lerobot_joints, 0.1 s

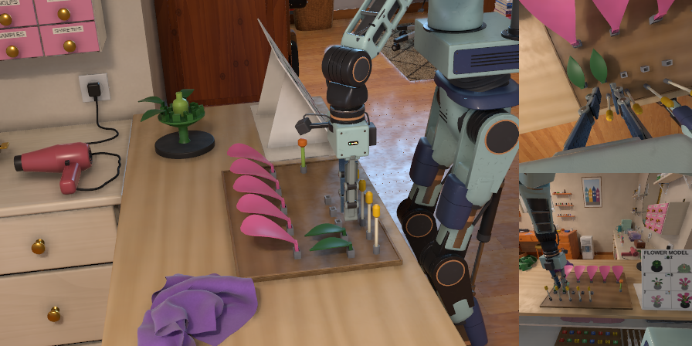R joints -67 64 -24 71 28 51 36, 401 489 865, 0 -1 -100, 0 -100 1, 24. Torso joints 437. Base. Camera 650 1708 1527, -6 -90 -42, -99 10 -7
{"j1.pos": -66.7, "j2.pos": 64.1, "j3.pos": -24.5, "j4.pos": 70.8, "j5.pos": 28.3, "j6.pos": 51.1, "j7.pos": 36.5, "grip.pos": 17, "t1.pos": 437.5, "forward.pos": 0.0, "left.pos": 0.0, "turn_left.pos": 0.0}

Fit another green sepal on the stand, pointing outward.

{"j1.pos": -66.5, "j2.pos": 64.9, "j3.pos": -23.9, "j4.pos": 70.5, "j5.pos": 28.6, "j6.pos": 50.3, "j7.pos": 36.3, "grip.pos": 17, "t1.pos": 437.5, "forward.pos": -0.1, "left.pos": 0.0, "turn_left.pos": 0.0}
